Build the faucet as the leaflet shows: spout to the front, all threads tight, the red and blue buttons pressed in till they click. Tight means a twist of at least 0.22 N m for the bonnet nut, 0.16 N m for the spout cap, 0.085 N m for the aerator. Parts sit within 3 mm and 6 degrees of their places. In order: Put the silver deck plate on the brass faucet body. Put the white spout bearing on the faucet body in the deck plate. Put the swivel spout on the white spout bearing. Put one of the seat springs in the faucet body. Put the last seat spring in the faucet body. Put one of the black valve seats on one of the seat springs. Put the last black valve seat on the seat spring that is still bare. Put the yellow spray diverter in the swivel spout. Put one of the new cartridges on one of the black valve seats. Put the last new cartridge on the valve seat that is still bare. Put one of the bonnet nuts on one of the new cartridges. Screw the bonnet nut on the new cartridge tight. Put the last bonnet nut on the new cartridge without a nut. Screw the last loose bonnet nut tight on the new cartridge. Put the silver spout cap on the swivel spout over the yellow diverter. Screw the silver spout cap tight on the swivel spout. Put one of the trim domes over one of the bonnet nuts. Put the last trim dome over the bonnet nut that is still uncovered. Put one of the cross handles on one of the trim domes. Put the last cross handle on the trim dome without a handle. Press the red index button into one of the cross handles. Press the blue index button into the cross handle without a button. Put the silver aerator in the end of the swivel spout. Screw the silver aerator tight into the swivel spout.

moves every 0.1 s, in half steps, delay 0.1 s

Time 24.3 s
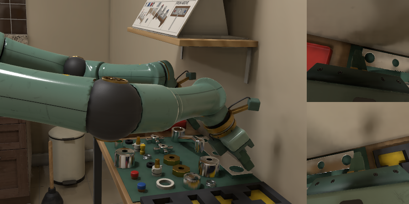C515 R563591436559579518529500404000e486538370 L540591506559579518529500404000e441552525

hold
hold
R499510498 L499508498
R499522498 L501518498
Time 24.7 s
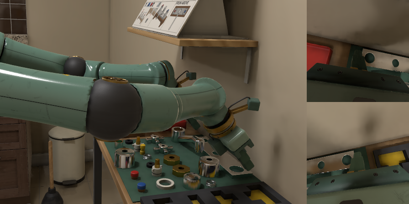C515 R563591436559579518529500404000e486538370 L540591507559579518529500404000e441552525

R500530500 L501524498
R501528502 L501524498
R497516505 L501514496
R496506507 L502504491
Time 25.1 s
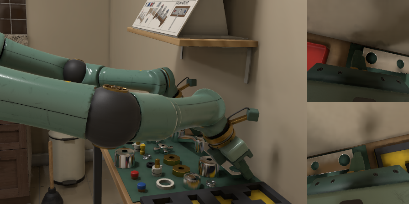C515 R563597436559579518529500404000e486541371 L541596506559579518529500404000e441554524

R495500506 L500500494
hold
hold
hold
R499498502 L499498496
